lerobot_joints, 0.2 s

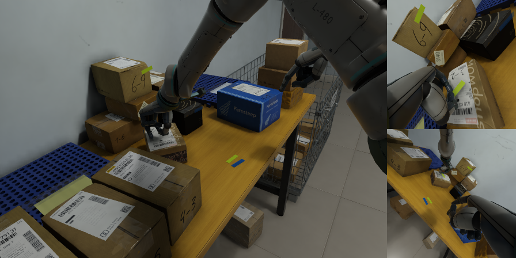R joints 129 6 53 88 -29 -35 -2, 520 148 213, 0 0 -100, 43 90 0, 0, tips 33 78 94, 29 110 116, 5 29 74, -8 26 69, -19 29 64. L joints 131 19 -29 88 -35 -9 46, 540 568 87, -10 12 -99, -75 -66 -1, 0, tips 18 -40 102, 20 -54 102, 7 -33 75, -12 -49 116, -16 -31 62. Torso joints 747. Camera -142 445 496, 87 2 -50, -1 -100 -6
{"right_j1.pos": 129.1, "right_j2.pos": 5.8, "right_j3.pos": 52.5, "right_j4.pos": 87.6, "right_j5.pos": -29.2, "right_j6.pos": -34.9, "right_j7.pos": -2.0, "right_grip.pos": 0, "right_thumb_x.pos": 33.0, "right_thumb_y.pos": 78.4, "right_thumb_z.pos": 94.5, "right_index_x.pos": 29.3, "right_index_y.pos": 110.2, "right_index_z.pos": 115.5, "right_middle_x.pos": 5.4, "right_middle_y.pos": 28.8, "right_middle_z.pos": 74.1, "right_ring_x.pos": -7.8, "right_ring_y.pos": 25.8, "right_ring_z.pos": 69.5, "right_little_x.pos": -18.6, "right_little_y.pos": 28.7, "right_little_z.pos": 63.9, "left_j1.pos": 131.3, "left_j2.pos": 19.4, "left_j3.pos": -29.0, "left_j4.pos": 87.6, "left_j5.pos": -34.5, "left_j6.pos": -8.6, "left_j7.pos": 45.7, "left_grip.pos": 0, "left_thumb_x.pos": 17.6, "left_thumb_y.pos": -40.3, "left_thumb_z.pos": 101.8, "left_index_x.pos": 20.0, "left_index_y.pos": -53.9, "left_index_z.pos": 102.5, "left_middle_x.pos": 6.6, "left_middle_y.pos": -32.9, "left_middle_z.pos": 75.3, "left_ring_x.pos": -12.0, "left_ring_y.pos": -49.4, "left_ring_z.pos": 116.2, "left_little_x.pos": -16.3, "left_little_y.pos": -30.7, "left_little_z.pos": 62.0, "t1.pos": 747.4}

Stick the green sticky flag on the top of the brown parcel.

{"right_j1.pos": 129.2, "right_j2.pos": 5.8, "right_j3.pos": 52.5, "right_j4.pos": 87.7, "right_j5.pos": -29.2, "right_j6.pos": -34.8, "right_j7.pos": -1.9, "right_grip.pos": 0, "right_thumb_x.pos": 33.0, "right_thumb_y.pos": 78.3, "right_thumb_z.pos": 94.4, "right_index_x.pos": 29.4, "right_index_y.pos": 110.4, "right_index_z.pos": 115.5, "right_middle_x.pos": 5.3, "right_middle_y.pos": 28.3, "right_middle_z.pos": 73.8, "right_ring_x.pos": -8.0, "right_ring_y.pos": 25.3, "right_ring_z.pos": 69.5, "right_little_x.pos": -17.9, "right_little_y.pos": 29.1, "right_little_z.pos": 64.1, "left_j1.pos": 128.0, "left_j2.pos": 16.5, "left_j3.pos": -30.0, "left_j4.pos": 86.7, "left_j5.pos": -33.7, "left_j6.pos": -8.6, "left_j7.pos": 47.3, "left_grip.pos": 0, "left_thumb_x.pos": 17.7, "left_thumb_y.pos": -40.0, "left_thumb_z.pos": 102.5, "left_index_x.pos": 20.1, "left_index_y.pos": -53.4, "left_index_z.pos": 102.1, "left_middle_x.pos": 6.6, "left_middle_y.pos": -32.9, "left_middle_z.pos": 76.1, "left_ring_x.pos": -12.0, "left_ring_y.pos": -49.4, "left_ring_z.pos": 116.2, "left_little_x.pos": -16.4, "left_little_y.pos": -30.8, "left_little_z.pos": 62.3, "t1.pos": 747.4}
